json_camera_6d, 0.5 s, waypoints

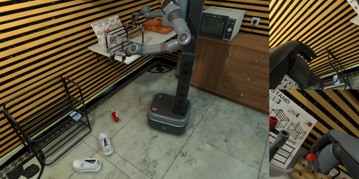R -9 -771 2045, -23 63 74, -71 -63 32, 17, tips 16 30 123, 25 65 125, 6 63 124, -13 57 121. L -139 -228 1443, -35 64 69, 86 51 -4, 60, tips 17 -9 124, 27 -85 125, 6 -85 125, -16 -85 121. Base. Camera 1642, -2 -80 -60
{"right": {"position": [-0.009, -0.771, 2.045], "rotation": [-0.667, 0.446, -0.597, -0.707, -0.632, 0.318], "gripper": 0.017, "thumb": [0.016, 0.030, 0.123], "index": [0.025, 0.065, 0.125], "middle": [0.006, 0.063, 0.124], "ring": [-0.013, 0.057, 0.121]}, "left": {"position": [-0.139, -0.228, 1.443], "rotation": [0.379, -0.573, 0.726, 0.857, 0.513, -0.042], "gripper": 0.060, "thumb": [0.017, -0.009, 0.124], "index": [0.027, -0.085, 0.125], "middle": [0.006, -0.085, 0.125], "ring": [-0.016, -0.085, 0.121]}, "base": [0.000, 0.000, 0.000]}

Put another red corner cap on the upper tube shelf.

{"right": {"position": [-0.034, -0.760, 1.930], "rotation": [-0.543, 0.519, -0.659, -0.777, -0.609, 0.160], "gripper": 0.003, "thumb": [0.018, 0.037, 0.121], "index": [0.024, 0.056, 0.123], "middle": [0.006, 0.060, 0.123], "ring": [-0.013, 0.058, 0.121]}, "left": {"position": [-0.139, -0.228, 1.443], "rotation": [0.379, -0.573, 0.726, 0.857, 0.513, -0.042], "gripper": 0.059, "thumb": [0.017, -0.008, 0.124], "index": [0.027, -0.085, 0.125], "middle": [0.006, -0.085, 0.125], "ring": [-0.016, -0.086, 0.121]}, "base": [0.000, 0.000, 0.001]}
